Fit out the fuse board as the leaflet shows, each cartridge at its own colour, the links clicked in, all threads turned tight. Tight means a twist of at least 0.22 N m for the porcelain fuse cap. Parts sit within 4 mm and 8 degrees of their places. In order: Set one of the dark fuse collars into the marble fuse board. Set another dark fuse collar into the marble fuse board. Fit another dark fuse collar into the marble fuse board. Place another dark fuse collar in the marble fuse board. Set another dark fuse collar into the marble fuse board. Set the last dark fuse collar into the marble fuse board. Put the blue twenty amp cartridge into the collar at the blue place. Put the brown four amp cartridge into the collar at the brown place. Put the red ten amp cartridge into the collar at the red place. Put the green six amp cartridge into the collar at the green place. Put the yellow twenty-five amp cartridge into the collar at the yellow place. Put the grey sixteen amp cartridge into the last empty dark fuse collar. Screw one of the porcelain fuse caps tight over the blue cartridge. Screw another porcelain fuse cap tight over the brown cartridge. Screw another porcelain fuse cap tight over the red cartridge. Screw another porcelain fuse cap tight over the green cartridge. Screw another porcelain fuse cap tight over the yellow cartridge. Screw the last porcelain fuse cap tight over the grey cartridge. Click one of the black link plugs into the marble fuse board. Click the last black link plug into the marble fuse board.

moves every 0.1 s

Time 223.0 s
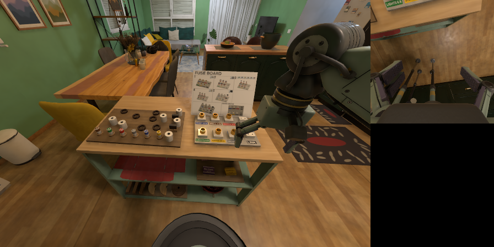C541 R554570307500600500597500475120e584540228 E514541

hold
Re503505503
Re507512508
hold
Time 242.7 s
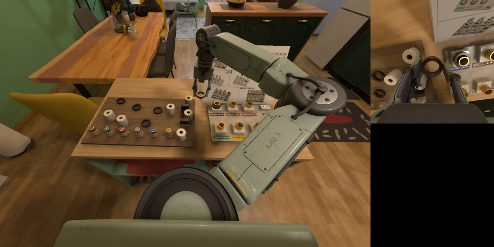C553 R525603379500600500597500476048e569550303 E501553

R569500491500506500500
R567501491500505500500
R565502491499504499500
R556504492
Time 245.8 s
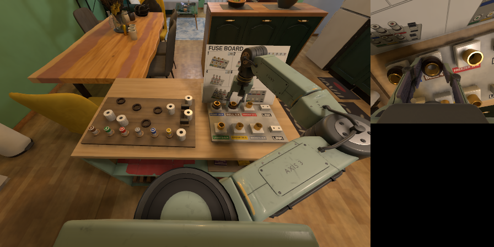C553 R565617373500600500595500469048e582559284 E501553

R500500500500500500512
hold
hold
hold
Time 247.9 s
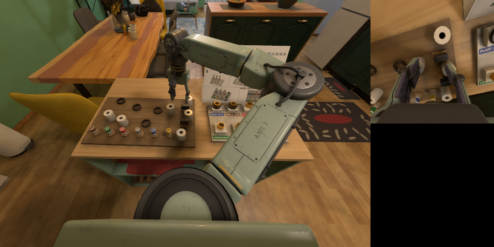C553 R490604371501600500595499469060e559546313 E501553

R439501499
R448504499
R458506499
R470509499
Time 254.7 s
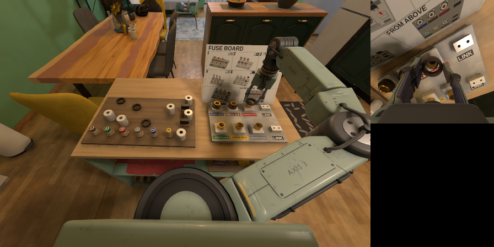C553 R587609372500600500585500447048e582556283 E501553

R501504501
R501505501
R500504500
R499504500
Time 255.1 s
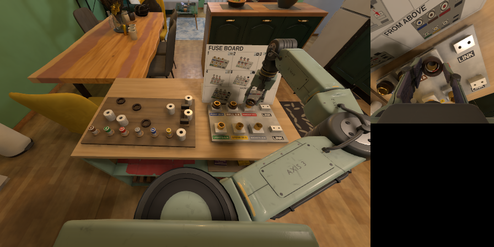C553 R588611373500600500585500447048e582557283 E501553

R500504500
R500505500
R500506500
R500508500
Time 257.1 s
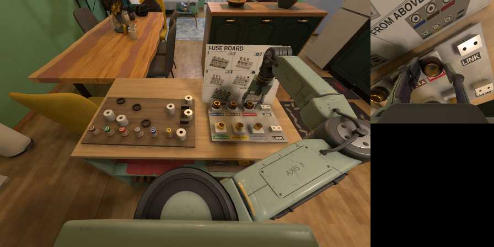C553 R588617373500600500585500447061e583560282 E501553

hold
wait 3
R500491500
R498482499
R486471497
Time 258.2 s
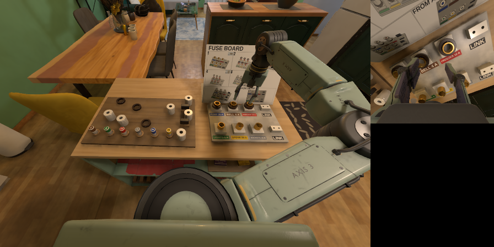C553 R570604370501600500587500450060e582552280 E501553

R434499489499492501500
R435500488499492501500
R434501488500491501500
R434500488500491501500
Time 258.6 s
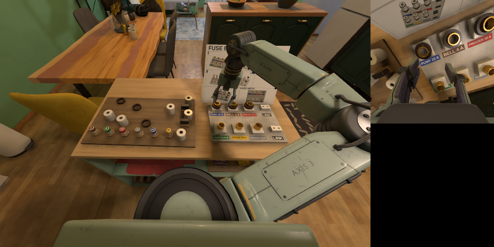C553 R543604365501600500592499460060e580549282 E501553

R435500489500491501500
R435500489499491501500
R434501488499491501500
R434500488500491501500
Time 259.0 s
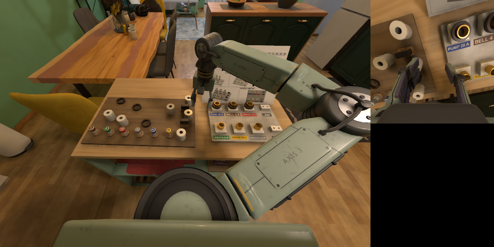C553 R516604360501600500596499473060e575547292 E501553

R436500489500492501500
R436500489500492501500e473492533
R436500489500491500500e469491534
R435500488500491500500e465492535
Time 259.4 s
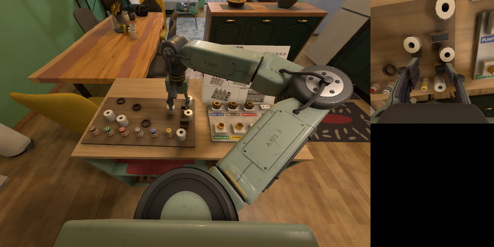C553 R489604355501600500599499485060e564543306 E501553

R435500488500492501500e462498536
R437501489500494501500e462511538
R442502490500495501500e460514536
R452504491
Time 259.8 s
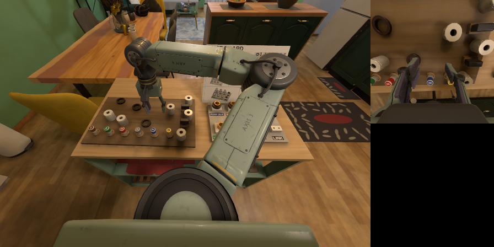C553 R466604351501600500600499493060e549545321 E501553

R461506492
R473509495
R481510497
R490510499
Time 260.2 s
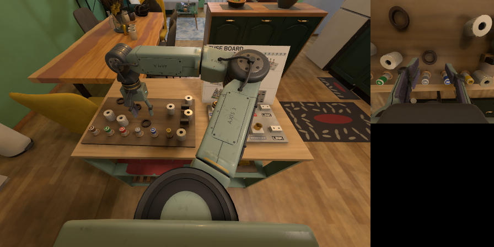C553 R451607349501600500600499495060e539546327 E501553

R495507499
R499505500
hold
hold
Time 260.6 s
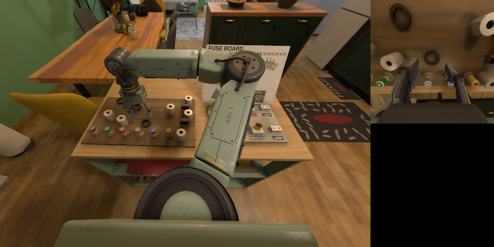C553 R450610348500600500600500495060e538547328 E501553

hold
R500507500
R500514500
R500523500
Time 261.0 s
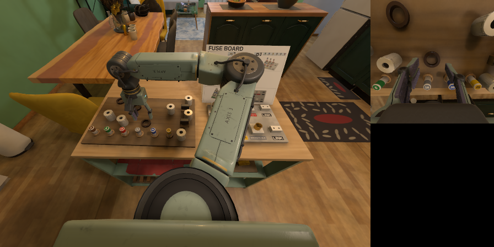C553 R450613348500600500600500495060e538549328 E501553

R500529500
R500527500
R500520500
R500510500
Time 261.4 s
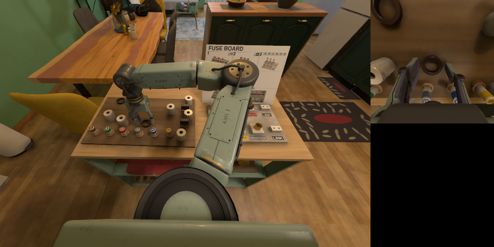C553 R450623348500600500600500495060e538553330 E501553

R500505500
R500502500
hold
hold
hold
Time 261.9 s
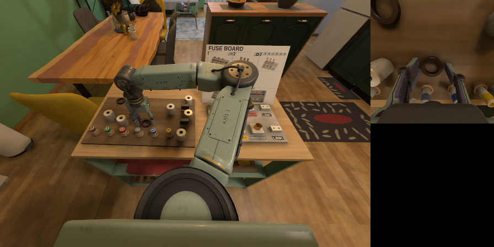C553 R450624349500600500600500495060e538554330 E501553

R500500500500500500482
hold
hold
hold
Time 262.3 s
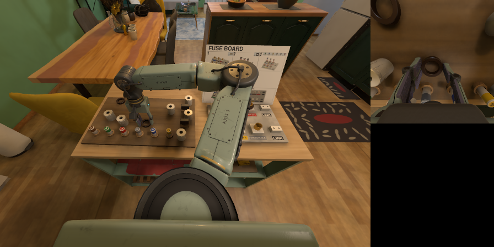C553 R450624349500600500600500495049e538554330 E501553

hold
hold
R500500500500500500492
hold
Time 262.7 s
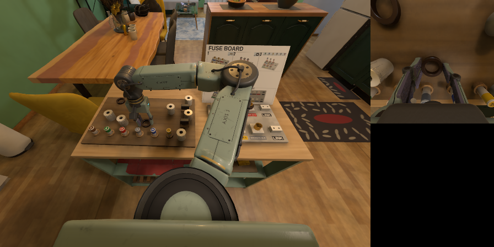C553 R450624349500600500600500495048e538554330 E501553

hold
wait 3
R500492500
R501481500
R506465500
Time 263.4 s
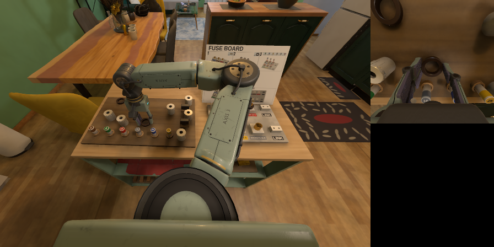C553 R450622348500600500600500495048e538553329 E501553

R516456499
R534460496
R551473494
R561486493
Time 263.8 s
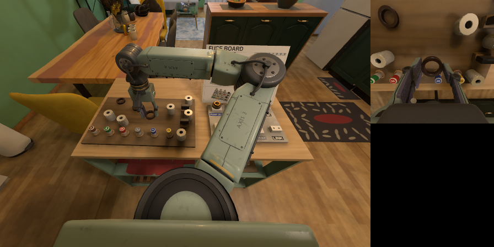C553 R459606347500600501600500495048e549546321 E501553

R566494493
R567499492
R567500492
R566501492
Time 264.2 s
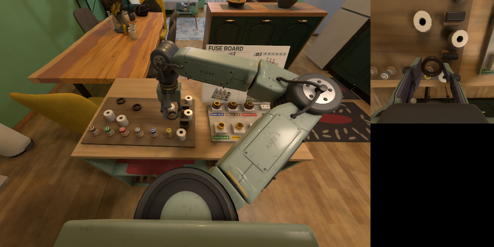C553 R486604344499600501600501495048e570549302 E501553

R567501493
R568501493
R566501493e525511448
R564502492e520510450
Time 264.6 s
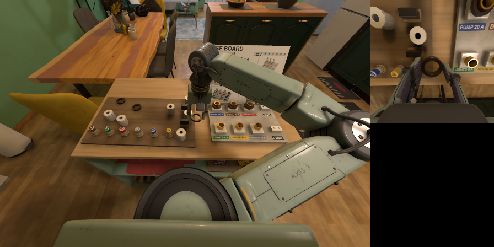C553 R516604341499600500600501495048e583555280 E501553

R559502493e515509455
R550504494
R541507496
R527510497
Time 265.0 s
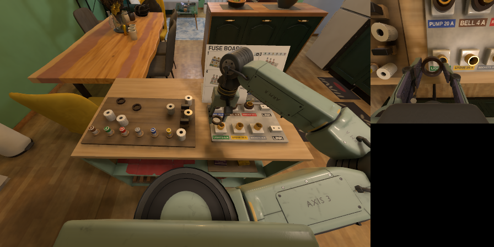C553 R537605338499600500600501495048e588560264 E501553

R518511498
R510510499
R505507500
R502504500
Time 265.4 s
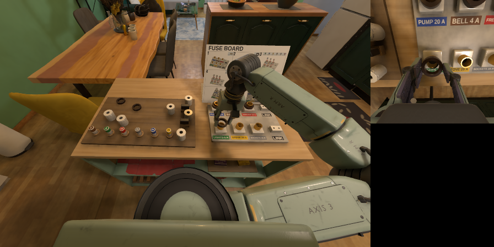C553 R543609337500600500600500495048e589562261 E501553

R500502500
hold
hold
hold
R500502501
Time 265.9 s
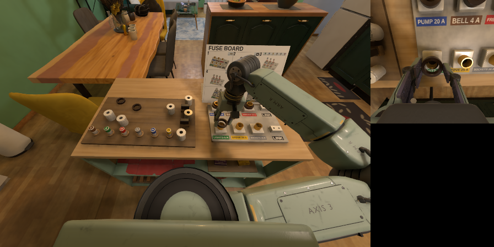C553 R543610337500600500600500495048e589562261 E501553

R500504501
R500505501
R500504500
R500504500
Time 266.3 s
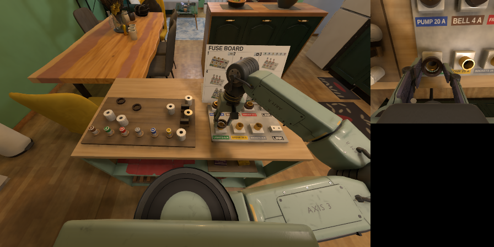C553 R543612338500600500600500495048e589563261 E501553

R500505500
R500506500
R500507500
R500507500
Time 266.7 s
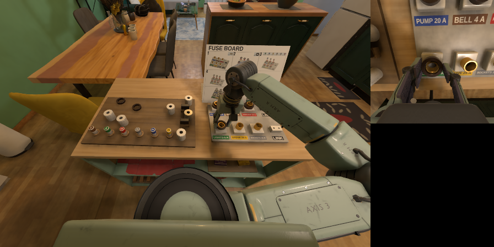C553 R543614338500600500600500495048e589565261 E501553

R500508500
R500508500
R500507500
hold
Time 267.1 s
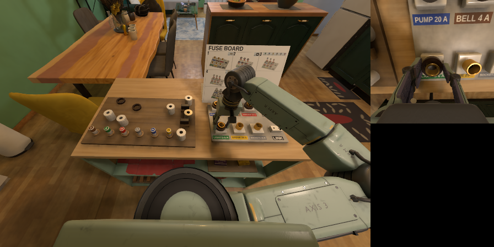C553 R543617338500600500600500495048e589566261 E501553

hold
hold
R500500500500499500512
hold
R500500500500500500500
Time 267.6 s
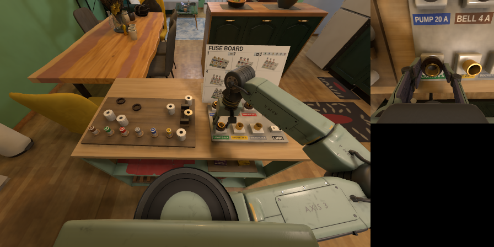C553 R543617338500600500600500496053e589566261 E501553

hold
hold
hold
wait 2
R500491500
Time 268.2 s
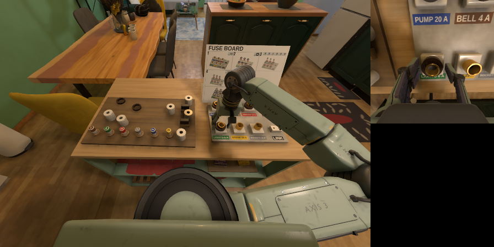C553 R543617338500600500600500495060e589566261 E501553

R498481501
R485471505
R470468510
R452476516
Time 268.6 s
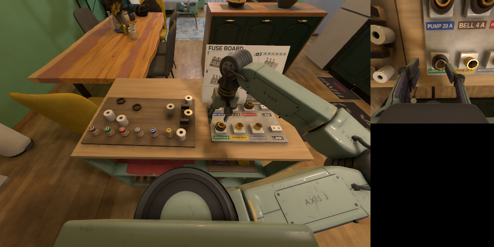C553 R534605341500600500600500495060e588560266 E501553

R441487521
R437496522
R436499522
R436500522
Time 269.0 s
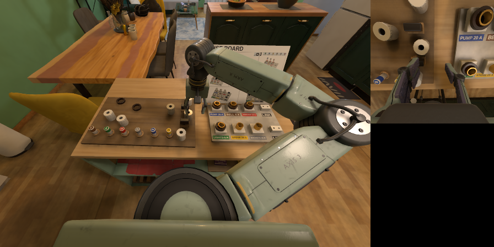C553 R508603350501600500600499495060e579554290 E501553

R436501522
R435501522
R435501522
R435500523
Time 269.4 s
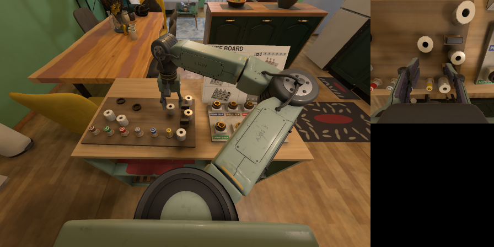C553 R481604359501600500600499495060e562550312 E501553

R435500523
R436500522
R436501522
R438501522
